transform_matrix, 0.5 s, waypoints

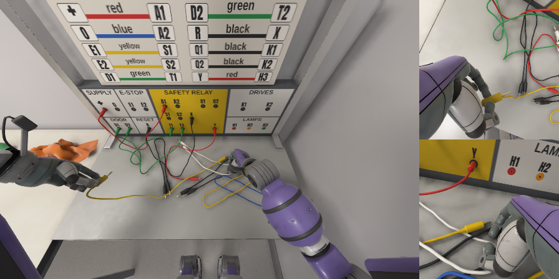R 421 -82 819, 8 38 -92, 98 -20 0, 4, tips 18 33 105, 18 60 106, 6 43 74, -10 40 65. L 271 290 992, -25 -78 -57, -46 -42 78, 1, tips 19 -36 106, 19 -57 108, 6 -46 63, -10 -43 56. Base. Head 0 52. Camera 136 0 1363, 62 0 -79, 0 -100 0
right matrix: 0.188 0.979 0.077 0.421 0.902 -0.203 0.380 -0.082 0.388 -0.002 -0.922 0.819; gripper: 0.004; thumb: 0.018 0.033 0.105; index: 0.018 0.060 0.106; middle: 0.006 0.043 0.074; ring: -0.010 0.040 0.065
left matrix: 0.850 -0.463 -0.251 0.271 -0.460 -0.422 -0.781 0.290 0.255 0.779 -0.572 0.992; gripper: 0.001; thumb: 0.019 -0.036 0.106; index: 0.019 -0.057 0.108; middle: 0.006 -0.046 0.063; ring: -0.010 -0.043 0.056
base: 0.000 0.000 0.000
head: -0.001 0.907

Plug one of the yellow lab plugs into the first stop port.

right matrix: 0.188 0.979 0.078 0.421 0.902 -0.203 0.380 -0.082 0.388 -0.001 -0.921 0.814; gripper: 0.003; thumb: 0.018 0.035 0.107; index: 0.018 0.059 0.108; middle: 0.006 0.043 0.073; ring: -0.010 0.040 0.066
left matrix: 0.850 -0.462 -0.251 0.271 -0.460 -0.422 -0.781 0.290 0.255 0.780 -0.572 0.992; gripper: 0.000; thumb: 0.021 -0.045 0.101; index: 0.020 -0.049 0.103
